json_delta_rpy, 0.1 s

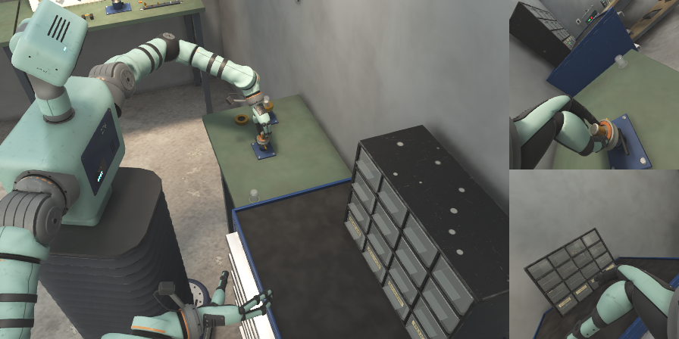R 475 -298 304, 36 91 -20, 93 -37 3, 81, tips 13 -10 103, 18 89 104, 3 90 105. L 437 418 74, 3 -3 -100, -66 75 -4, 8, tips 12 -24 104, 13 -52 105, 5 -36 62. Base. Camera 564 -721 1069, -10 69 -71, 99 10 -4

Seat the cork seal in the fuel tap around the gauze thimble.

{"left": {"position": {"x": 0.4, "y": 0.2, "z": -2.6}, "grip": 0.11}}
